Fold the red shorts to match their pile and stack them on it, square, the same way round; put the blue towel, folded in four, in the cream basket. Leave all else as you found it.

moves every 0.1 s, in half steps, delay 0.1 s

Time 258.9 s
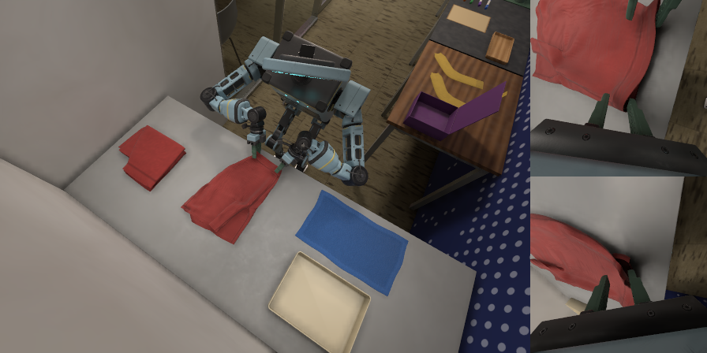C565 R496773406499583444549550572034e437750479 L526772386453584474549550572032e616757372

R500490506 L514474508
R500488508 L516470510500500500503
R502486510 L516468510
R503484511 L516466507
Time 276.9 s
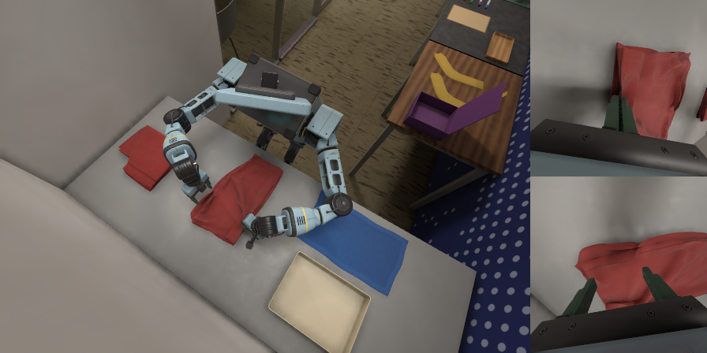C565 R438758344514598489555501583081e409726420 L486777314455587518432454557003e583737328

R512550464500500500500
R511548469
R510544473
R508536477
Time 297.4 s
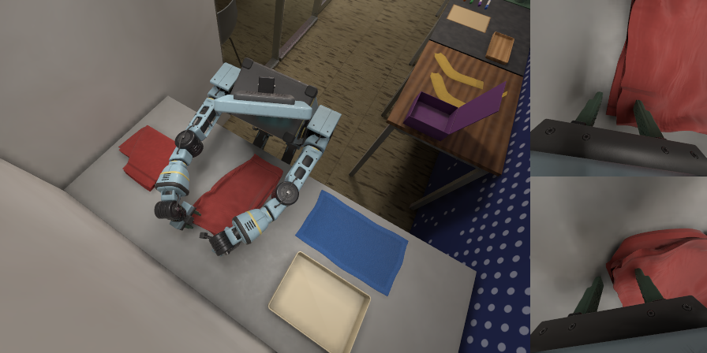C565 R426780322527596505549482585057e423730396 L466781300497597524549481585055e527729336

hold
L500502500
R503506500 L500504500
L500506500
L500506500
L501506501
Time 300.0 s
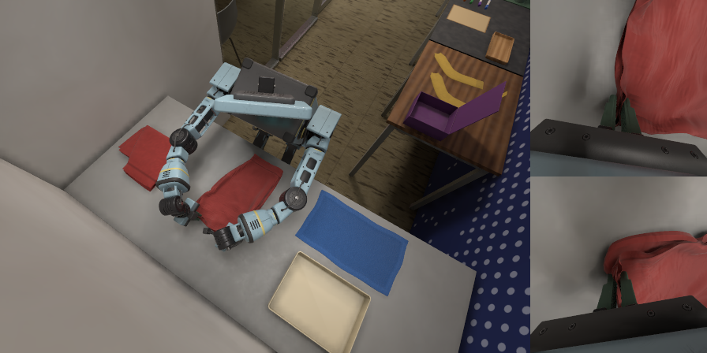C565 R429781327527596506549481585009e415734401 L469783305498597523549481585010e536732332

R500504500 L500506500500500500497
hold
hold
R500506500500500500497
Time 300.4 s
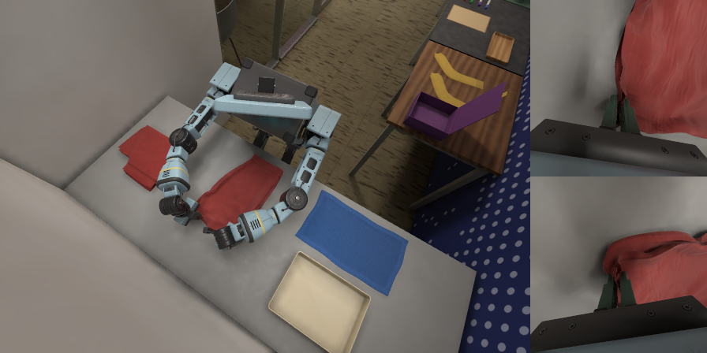C565 R429781327527596506549481585008e415734401 L469782305497597523549481585008e536732332

R500506500500500500504 L501508499500500500497
hold
L501510499
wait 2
R499498499497500503500 L503504497496498501500
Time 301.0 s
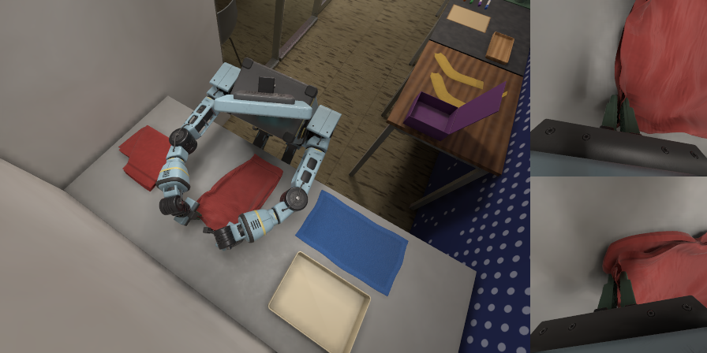C565 R429781327527596506549481585008e415734401 L469782306497597524549481585007e536732331

R499490499494500503500 L503496497492498503500
R499480499489500506500 L501484496489500506500
R499472499486500509500 L499474496486500506500
R499466499486500509500 L499464499485498507497
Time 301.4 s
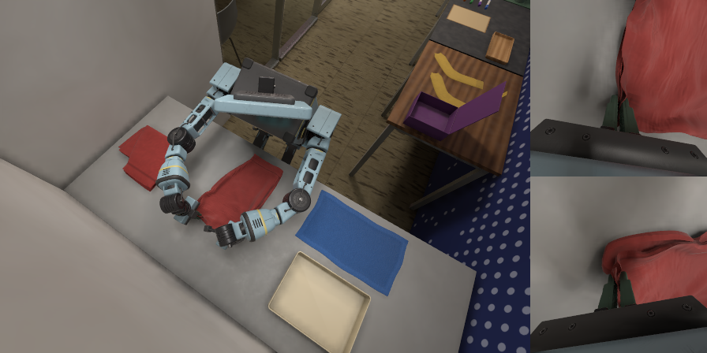C565 R430779327525597502549486586007e412734403 L469781305495598519549486586006e540732330

R500464500485500507504 L500464500485498510504
R500470500487500507500 L501470499487500507500
R499480499493500504500 L499480499492500506500
R499490499496498501500 L499490499
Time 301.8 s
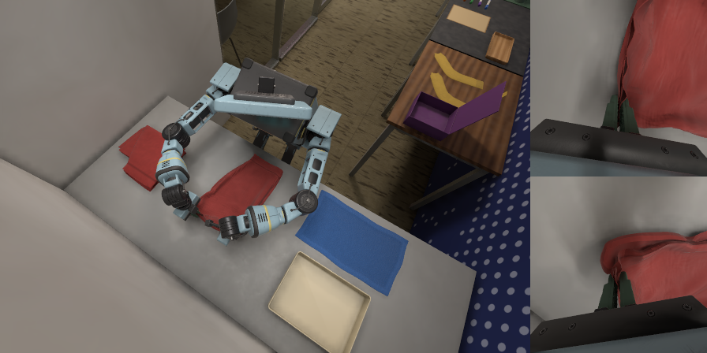C565 R429772327519598491550498587007e407732407 L469774305489599509549498587006e546730328

hold
hold
L500500500
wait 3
R500496500499500501500 L500494500497500500500
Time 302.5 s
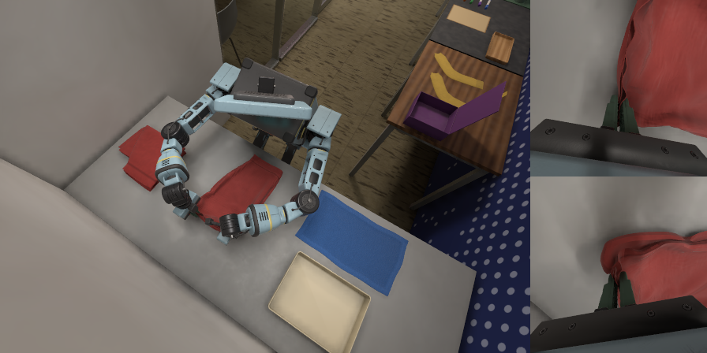C565 R429770327519598490549500587007e406731407 L469772305488599507549500587006e547730328

R500490503496502504500 L501486501494500503500
R502480507492502506500 L503474506490500507500
R506470511487500507500 L506464508490500510500
R509464514486500509500 L509460514489500511500
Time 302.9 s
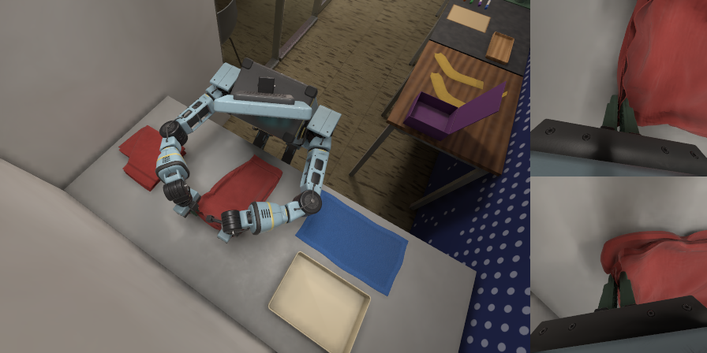C565 R430768328515598485550505587007e404731408 L469769306485599502549506587006e549729327

R512464517486500509500 L512458517486500511500e539482491
R512464520487500507500 L512458520487502510500
R513464524492500506500 L513460524493502507500
R516466530 L516464530
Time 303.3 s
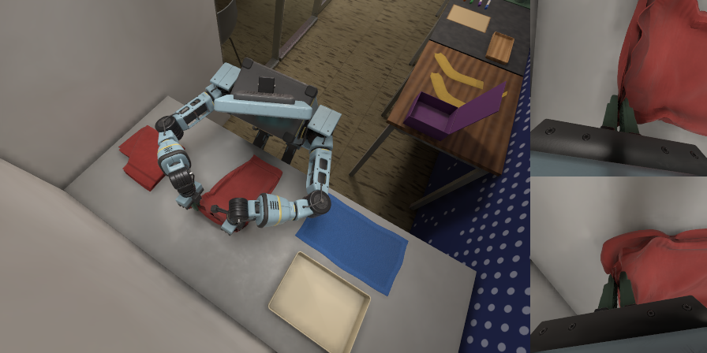C565 R432760332510597476549517585007e399728413 L472760310477597494549517586006e557726325

R517466534500500500500 L522464532
R520468537 L522468535
R519472535 L520472534
R513480527 L516480527
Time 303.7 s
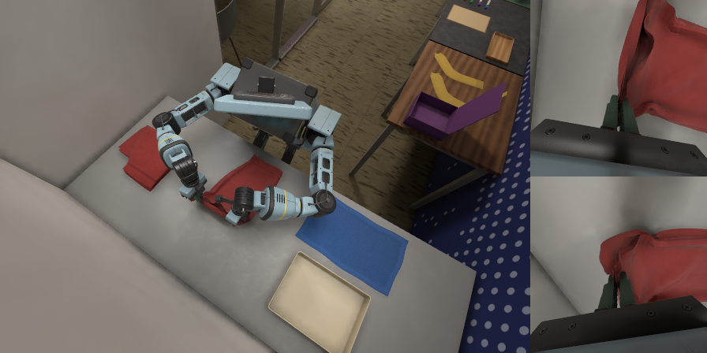C565 R436753339509596475549517585007e397726416 L476752317476597493549518585006e561723325

R509488517 L510488515
R504494507 L504496507
hold
R500500500
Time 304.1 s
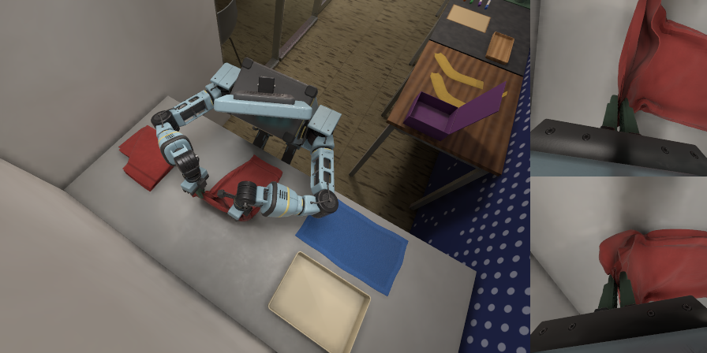C565 R438750342509596475549517585007e395724417 L477750320477597494549517586006e563722325

hold
B499500500
B492500500
B478500500
B463500499
B451500499
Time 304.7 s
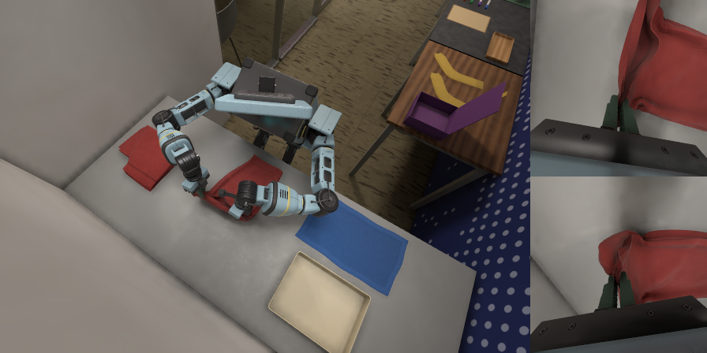C565 R439751345510597476549517585007e397724421 L479751323477597494549517586006e564722328

R503496506 B444500499
B442500500
B444500500
B452500499
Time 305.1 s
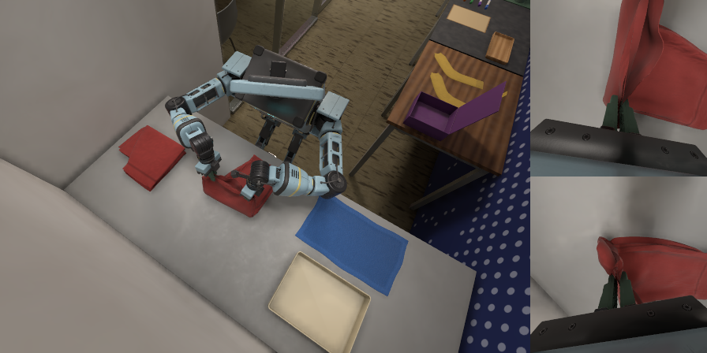C565 R451750365509596475549517585007e409724441 L490750344477597494549517585006e575722347

B463500499
B478500500
hold
hold
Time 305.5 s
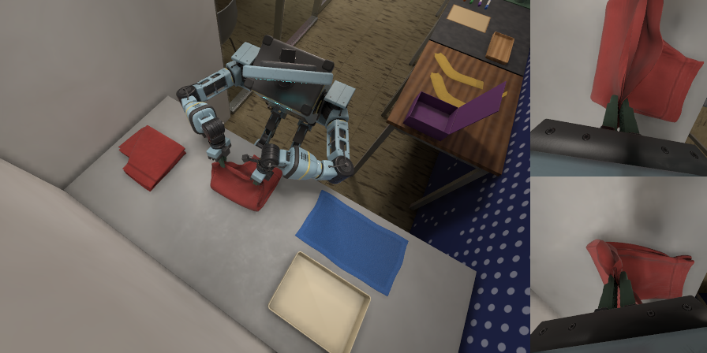C565 R459750381509596475549518585007e417724455 L499750359476597493549518585006e584722362

hold
hold
hold
hold
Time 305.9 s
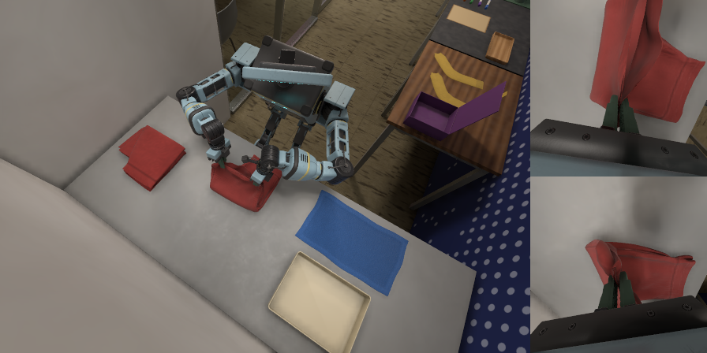C565 R459750380509596475549517585007e417724455 L498750358477597494549517585006e583722362

hold
hold
hold
hold
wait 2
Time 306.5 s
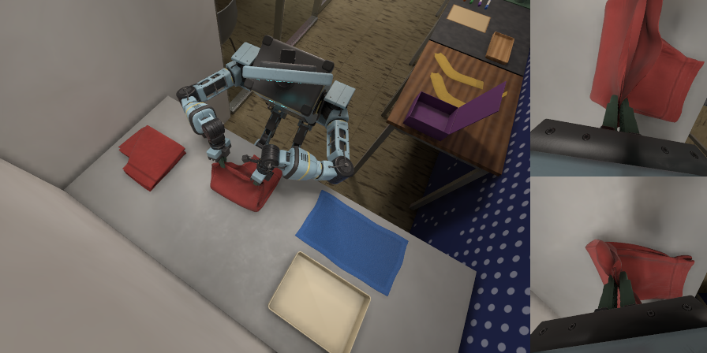C565 R459750380509596475549517585007e417724455 L498750358477597494549517585006e583722362

R503502503 L503502503
R504504507499500501500 L506504506499500501500
R509508514496500501500 L509508511496500501500
R512512520494500503500 L513510515494500503500
R517516525493500504500 L516516521493500504500
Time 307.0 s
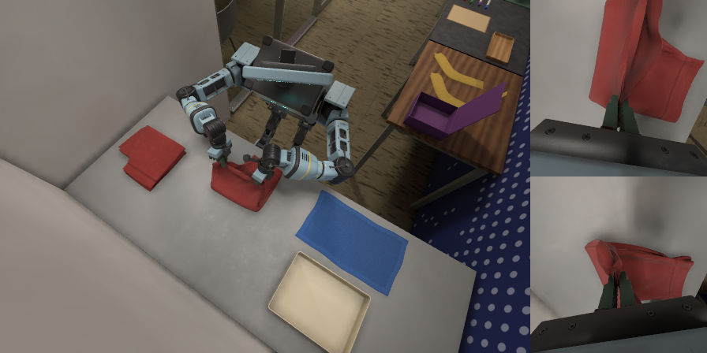C565 R460751381509596474549519585007e416725456 L499751359476597493549519585006e585723362

R522520529492500506500 L520522525492500506500
R522524532489500506500 L523526525490500507500
R522526532489500506500 L523526525489502506500
R520526531490502507500 L520526525489502506500
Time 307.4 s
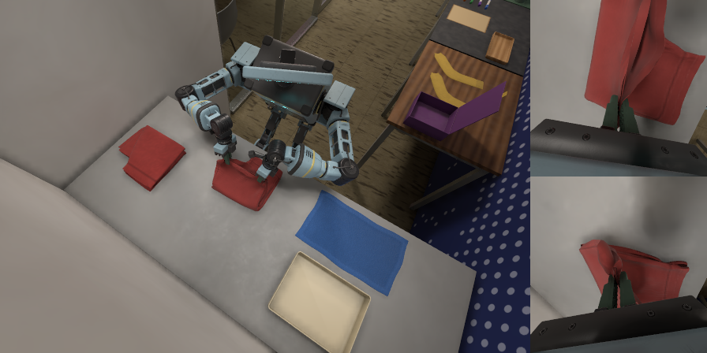C565 R464756387505594467548526584007e413728460 L503756364472595486548526584006e591726361

R517528528492502506500 L519526524489500506500
R514528525489500506500 L517528520492500506500
R514528522489500506500 L516530518489500506500
R513528521489500509500 L514530517487500507500
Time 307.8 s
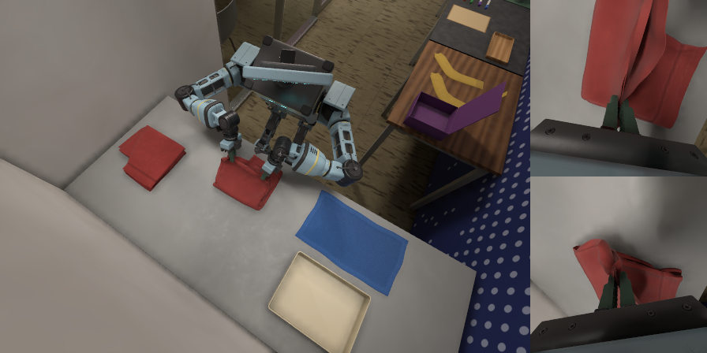C565 R468761393501592460548535581007e411732463 L507761370467592480548535581006e597730362

R510528518489502509500 L513530515487500507500
R509530517486502509500 L511530511485500507500
R507532515486502509500 L510530510485500507500
R506530514486500509500 L509530511486500509500
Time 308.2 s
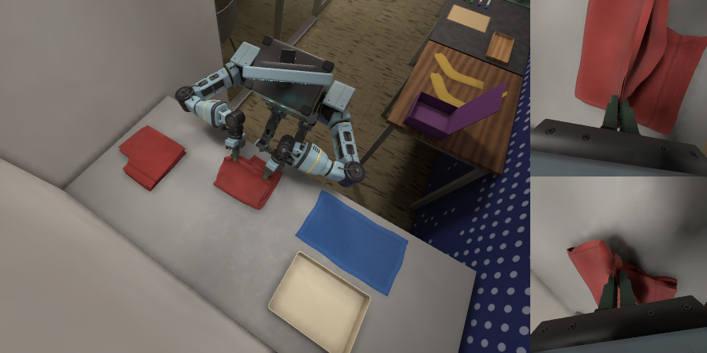C565 R471768397496587451546545577007e411736465 L510768373462588471546545577006e601734363

R506528511489500509500 L507530510487500507500
R503526508490502507500 L506526506489500506500
R502522507492502506500 L506520503490500504500e509508503
R500514503494500506500 L503514503494500503500
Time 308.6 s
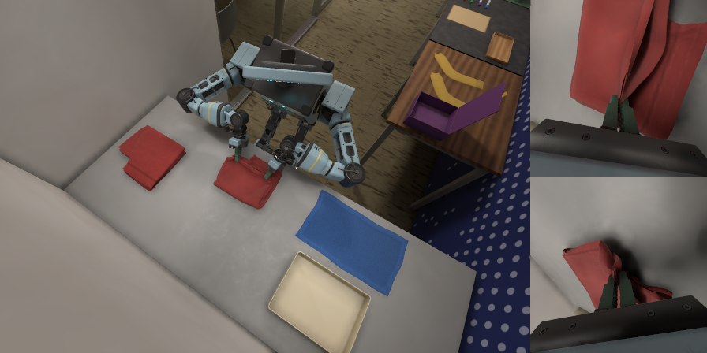C565 R472774399491582444544554572007e411740467 L511774376457583464543554572006e603739364

R499508501497500503500 L501508501496500501500
R499504501
hold
hold
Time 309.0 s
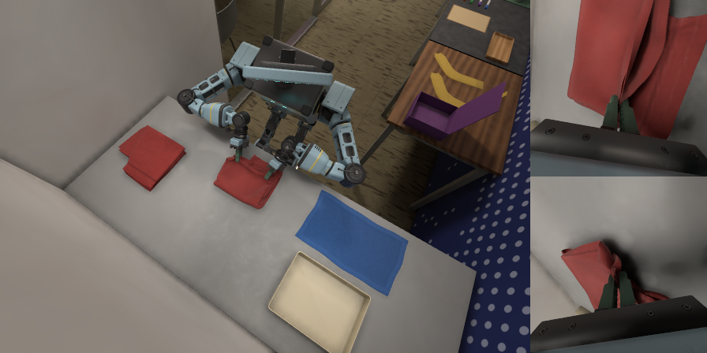C565 R473776400490580441542557570007e411742467 L512776376456581461543557570006e604740364

hold
R504500496 L507500493
R510500493501502501511 L513500490500500500512
R508500494 L511500491
hold
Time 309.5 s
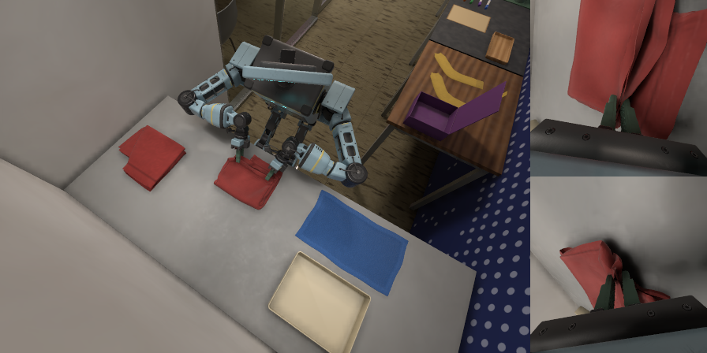C565 R474776399489580442543557570018e412742466 L513776375456581461543557570016e606739364

hold
R499500499500498500513 L499500501500500500513
L500500500
hold
